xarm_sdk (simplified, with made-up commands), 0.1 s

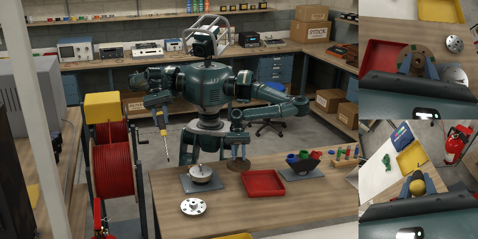R 674 -24 401, 57 36 -74, 24 -93 -27, 29. L 451 253 150, 68 20 -71, 28 -96 0, 33. Base. Camera 1789 441 962, -86 -30 -42, -32 95 -3
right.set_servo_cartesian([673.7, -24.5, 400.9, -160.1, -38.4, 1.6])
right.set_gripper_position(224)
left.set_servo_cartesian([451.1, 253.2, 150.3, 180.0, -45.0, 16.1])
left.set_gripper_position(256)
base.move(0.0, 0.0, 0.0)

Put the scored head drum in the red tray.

right.set_servo_cartesian([673.4, -24.9, 401.1, -160.1, -38.4, 1.6])
right.set_gripper_position(0)
left.set_servo_cartesian([441.6, 310.1, 139.2, 179.8, -45.2, 34.2])
left.set_gripper_position(2)
base.move(0.0, 0.1, 0.0)
